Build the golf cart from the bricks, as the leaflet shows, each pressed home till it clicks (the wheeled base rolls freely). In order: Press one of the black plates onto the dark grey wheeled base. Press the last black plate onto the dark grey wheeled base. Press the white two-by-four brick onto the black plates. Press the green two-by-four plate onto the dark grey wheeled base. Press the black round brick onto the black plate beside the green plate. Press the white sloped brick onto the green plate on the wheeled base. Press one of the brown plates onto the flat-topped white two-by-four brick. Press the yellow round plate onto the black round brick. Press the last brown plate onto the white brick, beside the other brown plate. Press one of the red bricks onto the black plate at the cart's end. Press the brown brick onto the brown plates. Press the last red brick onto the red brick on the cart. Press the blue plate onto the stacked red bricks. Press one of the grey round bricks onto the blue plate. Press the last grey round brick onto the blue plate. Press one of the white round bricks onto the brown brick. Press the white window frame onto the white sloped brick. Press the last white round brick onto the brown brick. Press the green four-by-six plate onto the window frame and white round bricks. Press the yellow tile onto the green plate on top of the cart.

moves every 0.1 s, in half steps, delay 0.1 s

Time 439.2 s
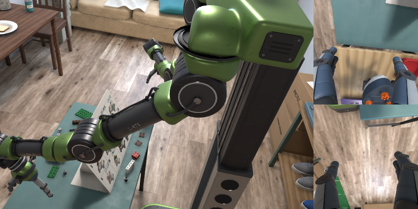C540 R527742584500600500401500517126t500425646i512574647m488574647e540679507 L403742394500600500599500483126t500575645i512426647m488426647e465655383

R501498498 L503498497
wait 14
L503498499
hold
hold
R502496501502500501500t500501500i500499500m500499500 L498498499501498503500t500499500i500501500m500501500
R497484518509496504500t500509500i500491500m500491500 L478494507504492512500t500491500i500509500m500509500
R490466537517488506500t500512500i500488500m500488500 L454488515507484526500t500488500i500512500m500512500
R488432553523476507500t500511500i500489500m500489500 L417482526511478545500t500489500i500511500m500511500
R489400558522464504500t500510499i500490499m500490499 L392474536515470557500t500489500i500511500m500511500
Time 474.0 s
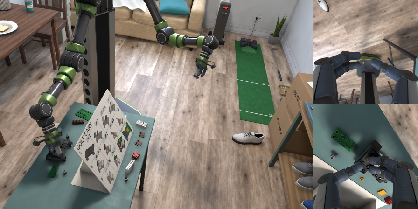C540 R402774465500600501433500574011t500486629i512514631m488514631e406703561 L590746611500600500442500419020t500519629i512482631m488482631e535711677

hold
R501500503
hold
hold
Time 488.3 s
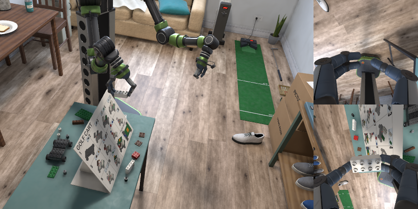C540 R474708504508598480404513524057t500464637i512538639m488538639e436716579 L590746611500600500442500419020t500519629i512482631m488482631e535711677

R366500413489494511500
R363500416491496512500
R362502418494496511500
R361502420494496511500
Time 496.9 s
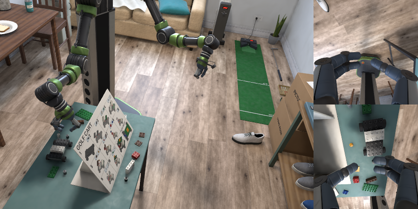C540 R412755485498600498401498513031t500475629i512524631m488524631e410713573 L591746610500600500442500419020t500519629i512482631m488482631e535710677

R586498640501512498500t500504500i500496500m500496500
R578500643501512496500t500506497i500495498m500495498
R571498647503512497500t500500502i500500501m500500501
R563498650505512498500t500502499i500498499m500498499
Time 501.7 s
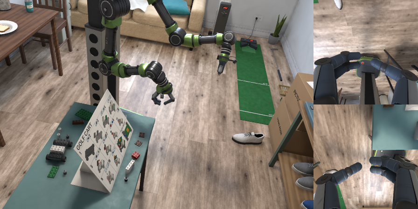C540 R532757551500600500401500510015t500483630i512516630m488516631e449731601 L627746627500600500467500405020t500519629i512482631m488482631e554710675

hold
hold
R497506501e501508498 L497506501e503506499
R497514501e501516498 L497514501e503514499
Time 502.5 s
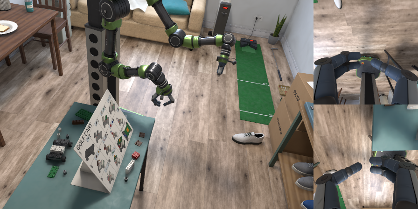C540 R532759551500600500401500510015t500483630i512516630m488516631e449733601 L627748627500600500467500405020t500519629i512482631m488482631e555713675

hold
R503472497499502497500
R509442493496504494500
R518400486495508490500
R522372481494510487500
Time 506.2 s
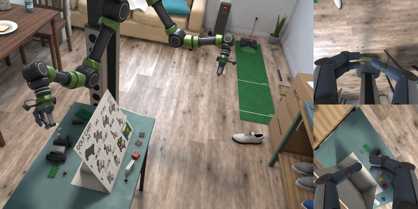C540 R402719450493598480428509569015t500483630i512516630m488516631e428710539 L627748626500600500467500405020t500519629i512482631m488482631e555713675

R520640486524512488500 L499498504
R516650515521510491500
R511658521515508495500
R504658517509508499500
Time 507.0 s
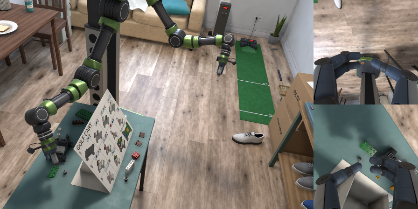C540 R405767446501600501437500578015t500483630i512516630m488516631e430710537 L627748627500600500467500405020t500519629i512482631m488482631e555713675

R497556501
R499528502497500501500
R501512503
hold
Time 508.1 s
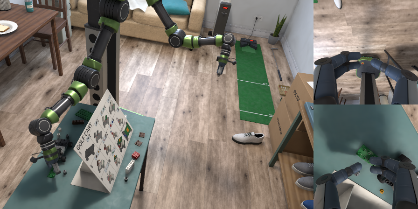C540 R405781445500600500438500578015t500483630i512516630m488516631e430709536 L627748627500600500467500405020t500519629i512482631m488482631e555713675

R499498504
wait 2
R493498502
R489502502
R489508502
R493516502
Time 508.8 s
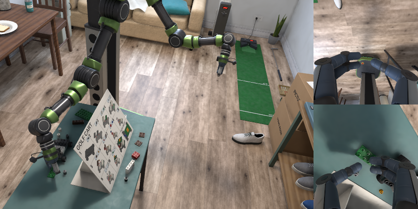C540 R404781446500600500438500578015t500483630i512516630m488516631e430708536 L627748627500600500467500405020t500519629i512482631m488482631e555713675

R497518503
R499520502
R499516502
R499512502
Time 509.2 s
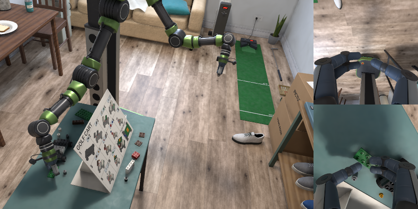C540 R403784446500600500438500578015t500483630i512516630m488516631e429707535 L627748627500600500467500405020t500519629i512482631m488482631e555713675

R499506502
hold
hold
hold
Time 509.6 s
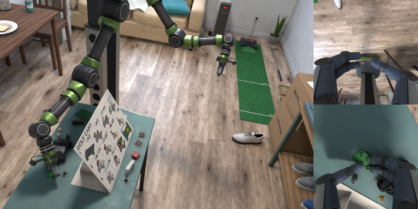C540 R403786446500600500438500578015t500483630i512516630m488516631e428706534 L627748627500600500467500405020t500519629i512482631m488482631e555713675

Rt500505500i500495500m500495500
hold
R499500504t500505500i500495500m500495500
Rt500501499i500499500m500499499
Rt500503498i500500499m500497498
Rt500505497i500499499m500495497
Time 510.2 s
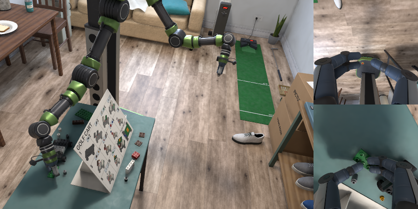C540 R403786445500600500438500578009t500486630i512511631m488514632e428706534 L627748627500600500467500405020t500519629i512482631m488482631e555713675

Rt500506496i500497498m500494497
hold
Rt500506497
R499498502
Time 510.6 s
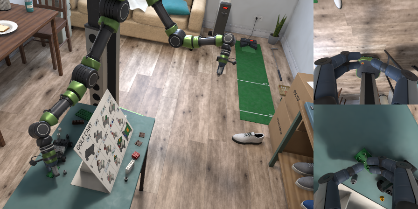C540 R403786446500600500438500578004t500490627i512510629m488511630e428706534 L627748627500600500467500405020t500519629i512482631m488482631e555713675

Rt500500501i500500501m500499500
Rt500499502m500500501
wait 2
R499498502
R499496502t500498500i500502500m500501500
Rt500495501i500505501m500505501
R499494502t500493501i500506501m500507501
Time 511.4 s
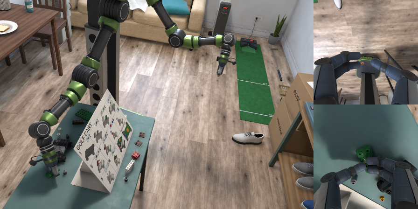C540 R403786446500600500438500578002t500490628i512510629m488509630e428706534 L627748627500600500467500405020t500519629i512482631m488482631e555713675

Rt500494501i500505501
R499490502
R499482502
R499474502t500499500
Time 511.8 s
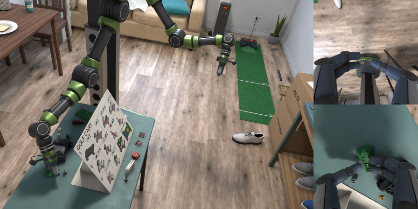C540 R403785446500600500438500578014t500484629i512515630m488515631e429706534 L627748627500600500467500405020t500519629i512482631m488482631e555713675

R499472504
R499474504
R499482502
hold
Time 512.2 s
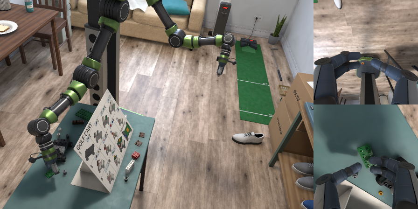C540 R403781446500600500438500578015t500483629i512515630m488516631e429708536 L627748627500600500467500405020t500519629i512482631m488482631e555713675

hold
hold
hold
R493486497500518500500
R486476492500536500500
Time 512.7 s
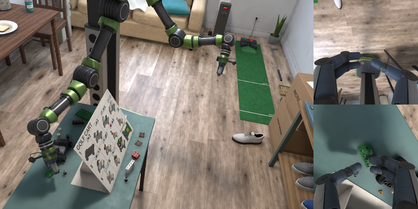C540 R403781446500600500438500578015t500483629i512515630m488516631e429708536 L627748626500600500467500405020t500519629i512482631m488482631e555713675

R483472494500560500500
R486478497500574500500
R496498500498564499500
R504516506498542499500
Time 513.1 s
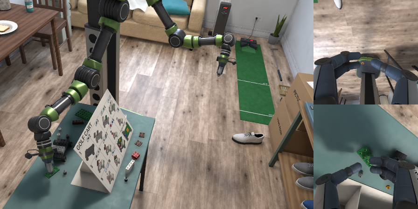C540 R401777444500600501463499593015t500483629i512515630m488516631e431711538 L627748627500600500467500405020t500519629i512482631m488482631e555713675

R506522507499520502500
R502516505499508502500
R501508503
hold
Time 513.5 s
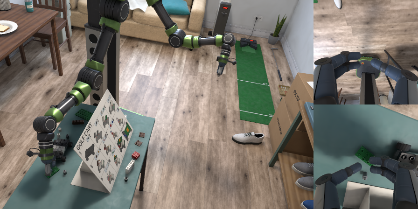C540 R402780445500600500482500598015t500483629i512515630m488516631e433713540 L627748627500600500467500405020t500519629i512482631m488482631e555713675

R499500502
hold
hold
R499508504
R499516504
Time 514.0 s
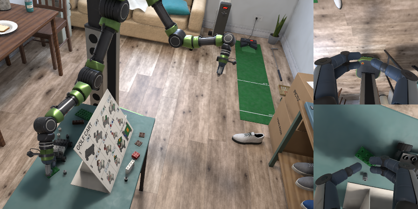C540 R402781445500600500482500598015t500483629i512515630m488516631e434713540 L627748627500600500467500405020t500519629i512482631m488482631e555713675

R499522504
R499522504
R499518502
R499514502
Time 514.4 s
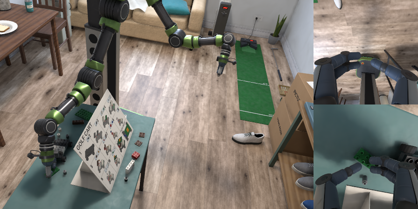C540 R401784445500600500482500598015t500483629i512515630m488516631e433713540 L627748627500600500467500405020t500519629i512482631m488482631e555713675

hold
hold
hold
hold
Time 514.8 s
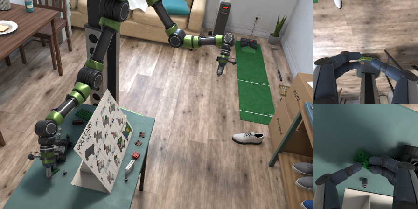C540 R401786445500600500482500598015t500483629i512515630m488516631e433712540 L627748627500600500467500405020t500519629i512482631m488482631e555713675

Rt500505500i500495500m500495500
hold
R499500502t500505500i500495500m500495500
Rt500501499i500499499m500499499
Rt500503498i500498498m500497498
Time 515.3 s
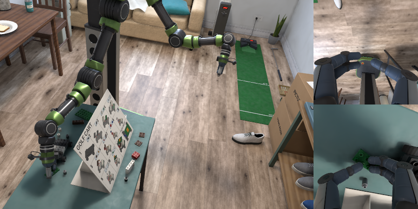C540 R401786445500600500482500598011t500486630i512513632m488513632e433712540 L627748627500600500467500405020t500519629i512482631m488482631e555713675

Rt500505496i500496497m500496497
Rt500506496m500495497
Rt500506497i500495498
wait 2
R502478505500496500500
R508456507500486500500
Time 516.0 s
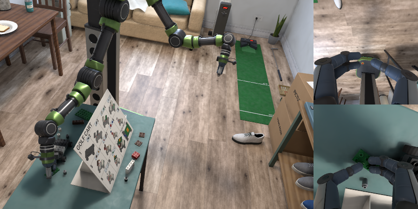C540 R401786445500600500482500598011t500486629i512514631m488514631e433712539 L627748627500600500467500405020t500519629i512482631m488482631e555713675

R527442514500452500500
R545444523497418501500
R552450526491394507500
R545456521482384514500
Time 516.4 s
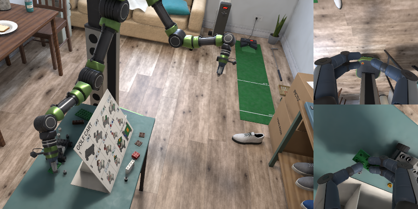C540 R406777447499600499453500588011t500486629i512513631m488513631e434714542 L627748627500600500467500405020t500519629i512482631m488482631e555713675

R529460509471384525500
R510466495463388535500
R494468483459394546500
R481472478458400555500
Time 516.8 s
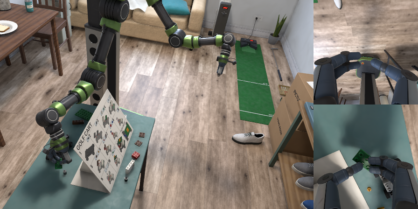C540 R411771448489597478408498539011t500486630i512513631m488513631e436717545 L627748627500600500467500405020t500519629i512482631m488482631e555713675

R470474482463404563500
R463478490469406570500
R457484505482406576500
R454488521493406581500
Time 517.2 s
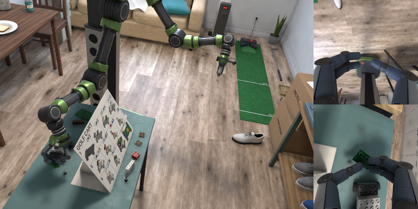C540 R405767444476582448407465487011t500486630i512513631m488513631e437720549 L627748627500600500467500405020t500519629i512482631m488482631e555713675

R450494535506408581500
R448498547516410581500
R447498555527412581500
R446496559533414581500
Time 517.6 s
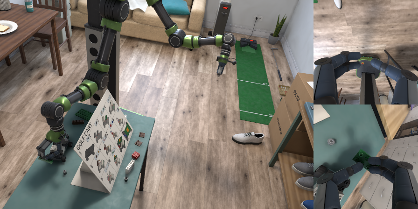C540 R398766448472571436446433449011t500486630i512513631m488513631e439723553 L627748627500600500467500405020t500519629i512482631m488482631e555713675

R447492561539414579500
R449492562544412575500
R457492563551410569500
R466494566558410561500
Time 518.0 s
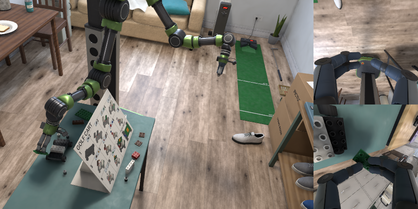C540 R388765460473573437520440422010t500486630i512513631m488513631e442725558 L627748627500600500467500405020t500519629i512482631m488482631e555713675

R481500574564410550500
R494504579571408540500
R508510580573406528500
R520514582573402517500
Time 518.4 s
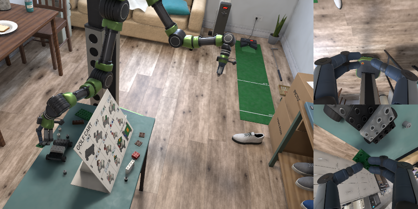C540 R386766472481587456573483434010t500486630i512513631m488513631e444728563 L627748627500600500467500405020t500519629i512482631m488482631e555713675

R529514577569400509500
R536514569565396503500
R541512550553390501500
R546512532541386498500
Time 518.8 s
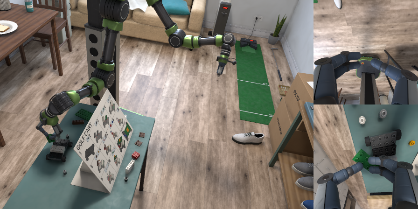C540 R390768484492598483597504478011t500486630i512513631m488513631e446729567 L627748627500600500467500405020t500519629i512482631m488482631e555713675

R547510511524386498500
R547508501513392499500
R539512500504418500500
R529518507500446500500
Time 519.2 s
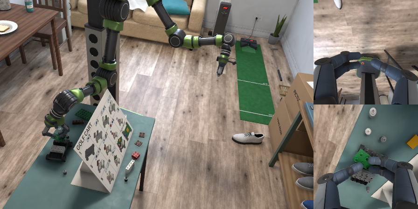C540 R399771488499600500587501550011t500486630i512513631m488513631e449731573 L627748627500600500467500405020t500519629i512482631m488482631e555713675

R517520511498472499500
R508516507
hold
R499504502t500506496i500495497m500496498
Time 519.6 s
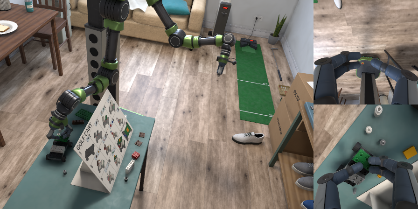C540 R402774488498600500576501564011t500486630i512513631m488513631e451732578 L627748627500600500467500405020t500519629i512482631m488482631e555713675

R499502502
hold
hold
hold
hold
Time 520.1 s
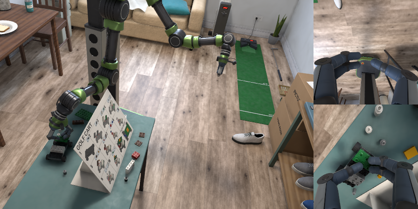C540 R403774488499600500576501564011t500485629i512513631m488513631e451732578 L627748627500600500467500405020t500519629i512482631m488482631e555713675

R499500504501500503500
R500500504500500504500
R500504504500500504500
R499506504
R499506502
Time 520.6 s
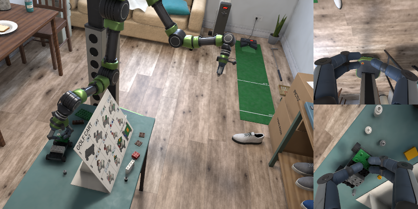C540 R403775489497600500576503564011t500485629i512513631m488513631e451733579 L627748627500600500467500405020t500519629i512482631m488482631e555713675

R499506502
R499506502
R499508502
R499506502
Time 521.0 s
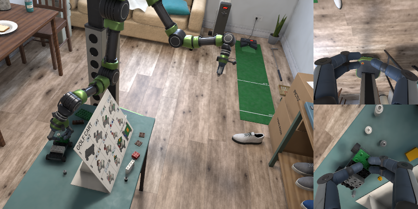C540 R403776489496600500576503564011t500485629i512513631m488513631e451733579 L627748627500600500467500405020t500519629i512482631m488482631e555713675

hold
R499500502
hold
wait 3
R499502502
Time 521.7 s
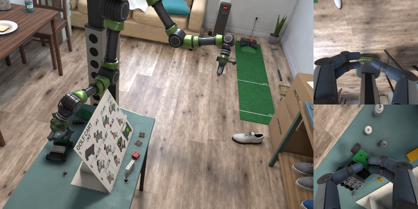C540 R403777489496600500576503564011t500485629i512513631m488513631e451733579 L627748627500600500467500405020t500519629i512482631m488482631e555713675

hold
hold
R499508504t500508495i500494496m500495498
R500514504t500514491i500489494m500490496
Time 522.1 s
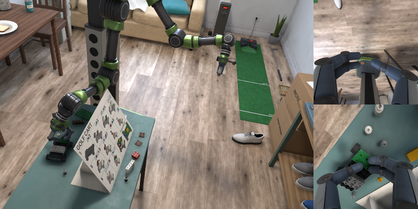C540 R403777489496600500576503564011t500485629i512513631m488513631e451733579 L627748627500600500467500405020t500519629i512482631m488482631e555713675

R502522507t500520485i500484490m500485492
R501528509
R503532510i500484491
R503532508
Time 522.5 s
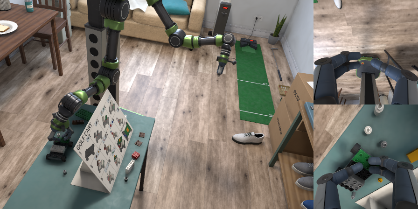C540 R403778489496600499576504564011t500485629i512513630m488513630e452733579 L627748627500600500467500405020t500519629i512482631m488482631e555713675

R503530508m500484492
hold
hold
R502530505
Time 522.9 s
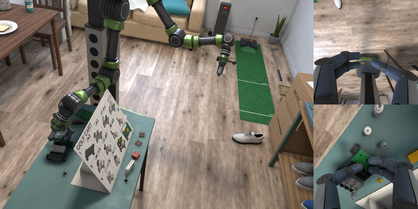C540 R403778489496600498576504564011t500485628i512513630m488513630e452733580 L627748627500600500467500405020t500519629i512482631m488482631e555713675

hold
hold
hold
hold
R501516503t500511494i500492496m500492496
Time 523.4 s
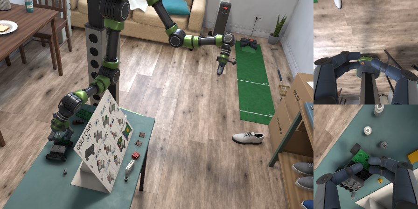C540 R403778489496600498576504564011t500485628i512513630m488513630e452733580 L627748627500600500467500405020t500519629i512482631m488482631e555713675

R498504499t500500501i500499500m500499500
R499500497t500499500i500501500m500501500
R499496497
hold
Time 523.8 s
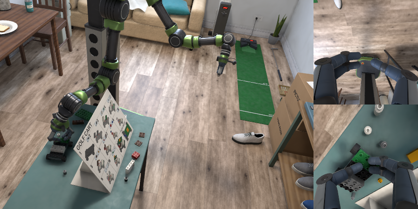C540 R403778489496600500576503564011t500485629i512513630m488513630e452733579 L627748627500600500467500405020t500519629i512482631m488482631e555713675

R497490501
R497468501i500501500m500501500
R497438497497498501500t500499501m500501501
R495402485492494503500i500501501m500502501
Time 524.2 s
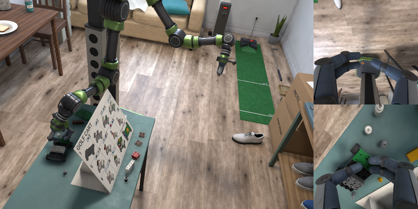C540 R403777489496600500576503564013t500484628i512514630m488514630e451733579 L627748627500600500467500405020t500519629i512482631m488482631e555713675

R493374474487492506500
R491358462485490507500
R487356450483490506500i500501500
R481372426485490505500
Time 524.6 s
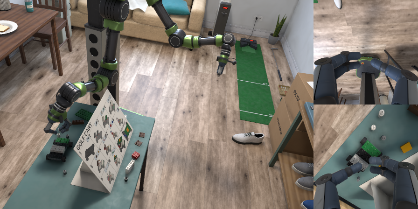C540 R402757485493600494574509567015t500483629i512515631m488516630e450732575 L627748627500600500467500405020t500519629i512482631m488482631e555713675

R473392402485492505500
R466424376486492503500
R461450361486492503500
R459470354486492503500
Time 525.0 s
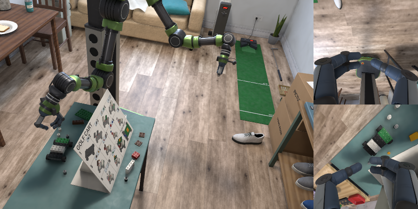C540 R398738469491598484570517570015t500483629i512516631m488516630e444727560 L627748627500600500467500405020t500519629i512482631m488482631e555713675

R460480352485494505500
R459486350485494505500
R459488350488494504500
R459488350489494502500
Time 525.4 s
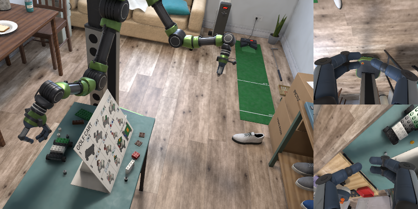C540 R390734443490597477566524571015t500483629i512516631m488516630e437716543 L627748626500600500467500405020t500519629i512482631m488482631e555713675

R460488352489496502500
R471492367
R486494385491498501500
R502494400
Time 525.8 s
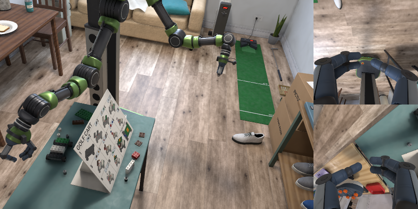C540 R384732417489596472564528571015t500483629i512516631m488516630e431698525 L627748626500600500467500405020t500519629i512482631m488482631e555713675

R541494413494498500500
R587496424
R629500448496500499500
R651502469499502497500
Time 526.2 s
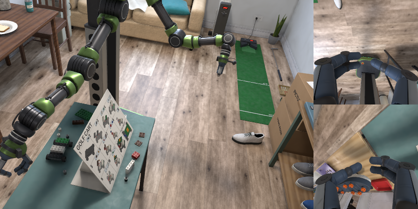C540 R389732400490595470564529571015t500483629i512516631m488516630e432678512 L627748627500600500467500405020t500519629i512482631m488482631e555713675

R658504489501504496500
R657504497503506497500
R657506504504506495500
R658510506507508494500
